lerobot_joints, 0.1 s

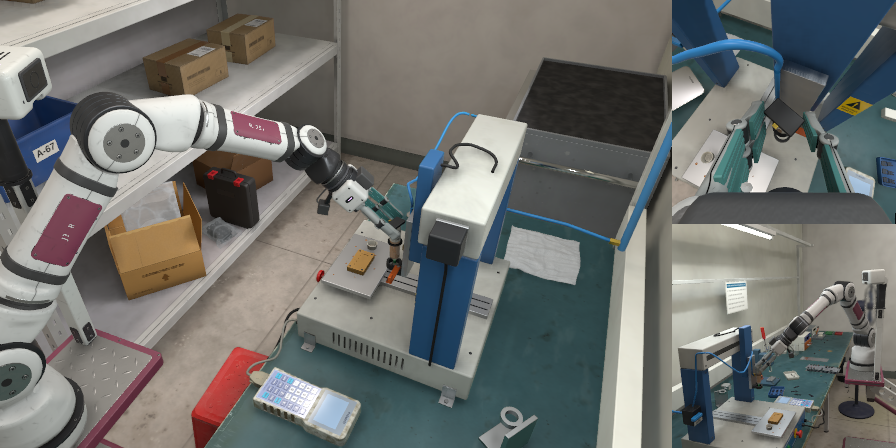R joints -65 37 -7 82 -48 35 73, 730 569 1087, 68 21 -70, 34 -94 4, 43. Torso joints 405. Camera 952 -269 1753, -30 73 -61, 93 38 0
{"j1.pos": -65.2, "j2.pos": 36.9, "j3.pos": -6.7, "j4.pos": 81.8, "j5.pos": -47.6, "j6.pos": 35.4, "j7.pos": 73.5, "grip.pos": 36, "t1.pos": 404.5}

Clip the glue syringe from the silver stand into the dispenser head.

{"j1.pos": -65.3, "j2.pos": 37.0, "j3.pos": -7.0, "j4.pos": 82.1, "j5.pos": -47.9, "j6.pos": 35.1, "j7.pos": 74.0, "grip.pos": 28, "t1.pos": 404.6}
